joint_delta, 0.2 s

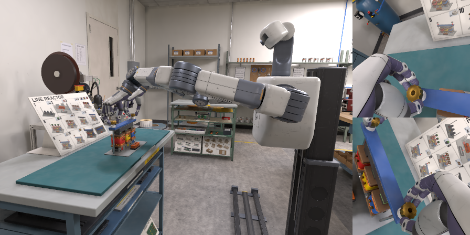R joints 84 18 -56 51 72 -75 -14, 747 -121 1029, -1 -1 -100, 76 65 -1, 23, tips 15 29 124, 24 66 125, 6 66 125, -10 40 65, -21 39 58. L joints 103 6 -104 48 72 -82 79, 750 91 1030, 0 0 -100, -81 -58 0, 22, tips 16 -28 124, 24 -65 125, 6 -66 126, -10 -41 65, -21 -39 59. Torso joints 647. Base. Camera 277 977 1223, 20 -96 -18, -98 -21 2

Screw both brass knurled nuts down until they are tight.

R498516446606341486866483t504532486i498482493m499482492r500500497l501500498 L496591532600526636271483t503466485i497519493m499519491r500500498l501500498 T501 B500500500
